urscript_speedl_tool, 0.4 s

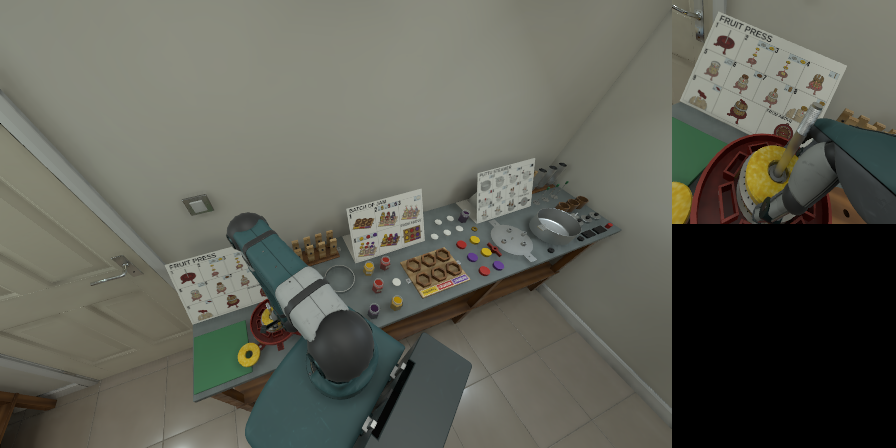R -252 1003 388, -33 94 -9, -28 -1 96, 55, tips 15 -1 125, 15 92 126, 6 45 63. Base. Head -53 49. Camera 1125, 0 75 66, 100 0 0

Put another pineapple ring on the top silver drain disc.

speedl(in_tool([0.000, 0.000, 0.000, 0.00, 0.00, 0.00]), a=5)
rq_move(89)
set_thumb([-0.002, -0.051, -0.003])
set_index([-0.002, 0.049, -0.002])
set_middle([0.000, 0.000, 0.000])
set_base([0.000, 0.000, 0.000])
set_head([0.00, 0.00])
